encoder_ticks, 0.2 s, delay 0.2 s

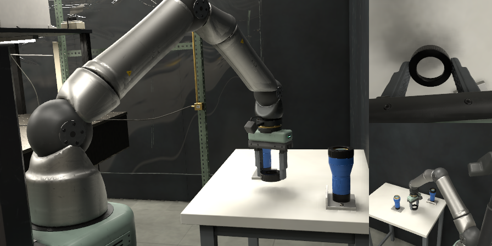R joints 22 50 6 83 -6 47 -6, 615 -188 48, 0 0 -100, 13 99 0, 58. Torso joints 579. Base. Camera -572 -633 410, 85 51 -16, 50 -86 -7
2297,2615,2116,2992,1977,2588,1978,58,579,0,0,2048

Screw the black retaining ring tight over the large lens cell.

2372,2564,2241,2969,1882,2683,1553,48,579,0,0,2048
